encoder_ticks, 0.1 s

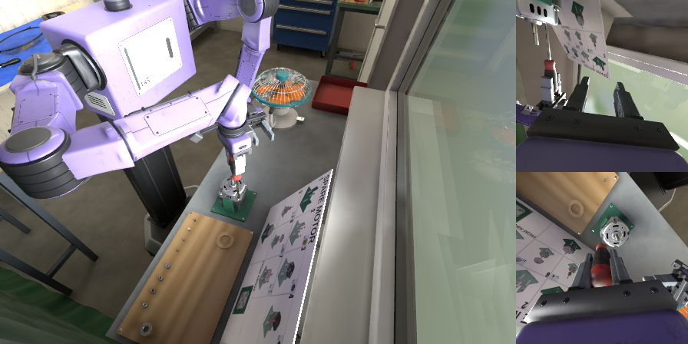R joints 95 42 85 111 -54 -105 45, 454 -118 230, 0 0 -100, -84 54 0, 30. L joints 112 -6 8 128 -70 122 -54, 445 68 174, 80 -60 -6, 60 80 -1, 46. Torso joints 828. Base. Camera 721 -513 755, -29 58 -76, 89 46 1
3130,2528,3014,3311,1435,850,2555,30,3322,1976,2138,3507,1252,3441,1435,46,828,0,0,2048

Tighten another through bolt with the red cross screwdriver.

3065,2528,3082,3312,1429,793,2172,0,3318,1975,2138,3505,1251,3443,1434,46,829,0,0,2048
